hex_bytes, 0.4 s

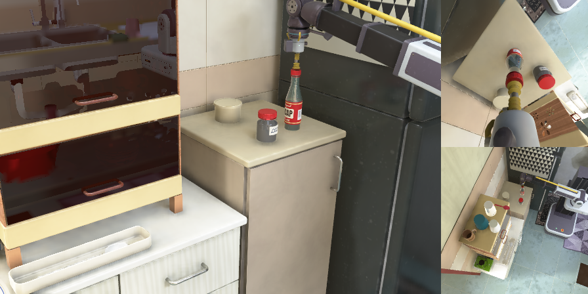R 247 415 1656, 0 100 0, 10 0 -100, 0. Camera 622, 0 39 92, 100 -1 0

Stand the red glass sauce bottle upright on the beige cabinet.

8007FE83D800800800FFF
